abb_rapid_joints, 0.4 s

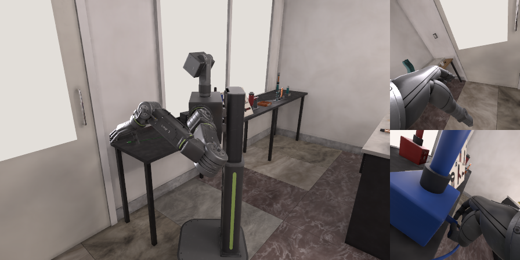R joints -38 86 -93 51 124 13 118, -149 -833 35, 5 -26 -97, -62 -76 17, 2, tips 14 29 91, 15 49 92, 5 37 53, -8 35 47, -18 35 43. L joints 129 107 -96 134 91 -73 42, 377 350 351, 17 -31 -94, -98 -12 -14, 81, tips 13 10 103, 18 -89 104, 3 -90 105, -11 -90 102, -24 -88 86. Torso joints 689. Base. Camera 41 1290 743, 5 -94 -34, -100 -4 -1
T_ROB_R: MoveAbsJ [-38.3,86.5,-93.2,51.2,123.5,13.1,118.2], vmax, fine, tool0;
T_ROB_R: g_MoveTo 2.2;
T_ROB_R: Set_thumb [13.8,28.6,90.9];
T_ROB_R: Set_index [15.1,49.3,91.8];
T_ROB_R: Set_middle [5.5,37.5,53.1];
T_ROB_R: Set_ring [-8.2,35.1,47.2];
T_ROB_R: Set_little [-18.3,35.1,42.9];
T_ROB_L: MoveAbsJ [128.8,106.6,-96.3,134.0,90.6,-73.2,42.2], vmax, fine, tool0;
T_ROB_L: g_MoveTo 80.6;
T_ROB_L: Set_thumb [12.7,10.3,103.3];
T_ROB_L: Set_index [17.7,-89.0,104.3];
T_ROB_L: Set_middle [3.3,-89.5,105.2];
T_ROB_L: Set_ring [-10.5,-90.1,102.1];
T_ROB_L: Set_little [-23.7,-87.9,85.7];
Set_torso [688.7];
Set_base [0.0,0.0,0.0];

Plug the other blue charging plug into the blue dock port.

T_ROB_R: MoveAbsJ [-36.9,87.5,-91.9,51.5,124.7,8.7,118.6], vmax, fine, tool0;
T_ROB_R: g_MoveTo 0.0;
T_ROB_R: Set_thumb [17.0,48.3,77.7];
T_ROB_R: Set_index [19.0,30.4,78.3];
T_ROB_R: Set_middle [5.5,37.5,53.0];
T_ROB_R: Set_ring [-8.3,34.4,47.8];
T_ROB_R: Set_little [-18.1,35.2,42.8];
T_ROB_L: MoveAbsJ [128.8,106.4,-96.4,133.9,90.5,-73.1,42.4], vmax, fine, tool0;
Set_base [0.1,0.0,0.0];
